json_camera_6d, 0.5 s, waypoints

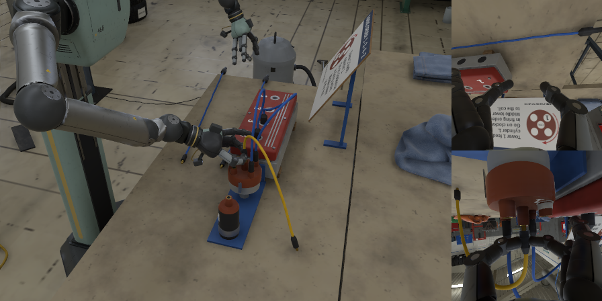R 59 11 1208, 91 31 28, -5 -59 80, 9, tips 0 -17 128, 23 78 145, 0 10 130, -23 78 145. L 107 -383 1680, 42 85 32, 50 -51 70, 45, tips 0 32 145, 23 -103 129, 0 -31 146, -23 -102 129. Base. Camera 1682, -1 -81 -59
{"right": {"position": [0.059, 0.011, 1.208], "rotation": [-0.412, 0.746, 0.523, -0.050, -0.592, 0.804], "gripper": 0.009, "thumb": [0.000, -0.017, 0.128], "index": [0.023, 0.078, 0.145], "middle": [0.000, 0.010, 0.130], "ring": [-0.023, 0.078, 0.145]}, "left": {"position": [0.107, -0.383, 1.680], "rotation": [-0.755, 0.133, 0.642, 0.501, -0.514, 0.696], "gripper": 0.045, "thumb": [0.000, 0.032, 0.145], "index": [0.023, -0.103, 0.129], "middle": [0.000, -0.031, 0.146], "ring": [-0.023, -0.102, 0.129]}, "base": [0.000, 0.000, 0.000]}

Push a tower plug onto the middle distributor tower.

{"right": {"position": [0.058, 0.020, 1.215], "rotation": [-0.416, 0.745, 0.522, -0.050, -0.592, 0.805], "gripper": 0.000, "thumb": [0.000, 0.001, 0.117], "index": [0.023, 0.078, 0.146], "middle": [0.000, -0.017, 0.107], "ring": [-0.023, 0.078, 0.145]}, "left": {"position": [0.107, -0.383, 1.680], "rotation": [-0.755, 0.133, 0.642, 0.501, -0.514, 0.696], "gripper": 0.045, "thumb": [0.000, 0.033, 0.145], "index": [0.023, -0.103, 0.129], "middle": [0.000, -0.031, 0.146], "ring": [-0.023, -0.102, 0.130]}, "base": [0.000, 0.000, 0.000]}
